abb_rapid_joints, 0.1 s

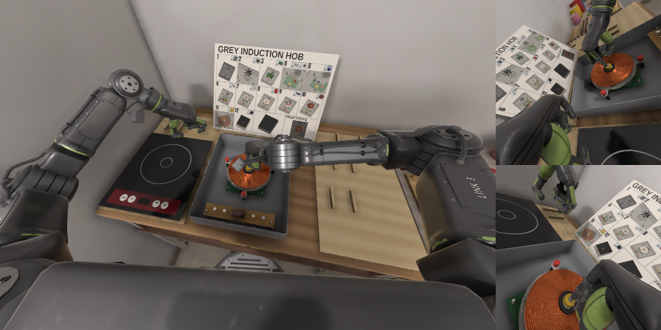R joints 80 30 -98 121 34 -67 83, 430 13 84, 5 14 -99, 92 38 10, 0, tips 21 44 81, 17 50 125, 6 43 75, -10 40 66, -22 39 60. L joints 54 48 -40 91 90 -81 -40, 507 225 136, 2 -1 -100, -33 95 -1, 30, tips 16 -16 107, 16 -78 108, 6 -43 74, -10 -40 66, -21 -39 60. Torso joints 446. Base. Head 3 55. Camera 95 5 555, 57 3 -82, 5 -100 0
T_ROB_R: MoveAbsJ [79.8,29.8,-97.5,121.0,34.2,-67.2,82.8], vmax, fine, tool0;
T_ROB_R: g_MoveTo 0.0;
T_ROB_R: Set_thumb [20.8,44.0,80.6];
T_ROB_R: Set_index [17.0,49.7,125.1];
T_ROB_R: Set_middle [6.5,43.2,74.6];
T_ROB_R: Set_ring [-10.0,40.4,65.9];
T_ROB_R: Set_little [-22.1,39.2,60.0];
T_ROB_L: MoveAbsJ [54.4,47.9,-40.4,91.2,89.9,-81.0,-40.1], vmax, fine, tool0;
T_ROB_L: g_MoveTo 29.8;
T_ROB_L: Set_thumb [16.0,-16.1,107.2];
T_ROB_L: Set_index [15.8,-78.2,108.0];
T_ROB_L: Set_middle [6.1,-43.5,74.0];
T_ROB_L: Set_ring [-10.3,-40.2,66.2];
T_ROB_L: Set_little [-21.1,-39.1,59.8];
Set_torso [446.3];
Set_base [0.0,0.0,0.0];
Set_head [2.8,54.8];

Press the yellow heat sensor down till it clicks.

T_ROB_R: MoveAbsJ [81.5,33.0,-97.0,123.5,37.4,-65.3,79.6], vmax, fine, tool0;
T_ROB_R: Set_thumb [20.7,44.1,80.6];
T_ROB_R: Set_index [17.1,48.9,125.2];
T_ROB_R: Set_middle [6.5,43.2,74.5];
T_ROB_R: Set_ring [-10.0,40.6,66.0];
T_ROB_R: Set_little [-22.0,39.2,59.9];
T_ROB_L: MoveAbsJ [54.3,47.9,-40.4,91.2,89.9,-81.0,-40.0], vmax, fine, tool0;
T_ROB_L: g_MoveTo 29.9;
T_ROB_L: Set_thumb [16.0,-15.9,107.3];
T_ROB_L: Set_index [15.4,-78.1,108.0];
T_ROB_L: Set_middle [6.1,-43.9,73.3];
T_ROB_L: Set_ring [-10.5,-40.4,66.1];
T_ROB_L: Set_little [-20.7,-39.1,60.0];
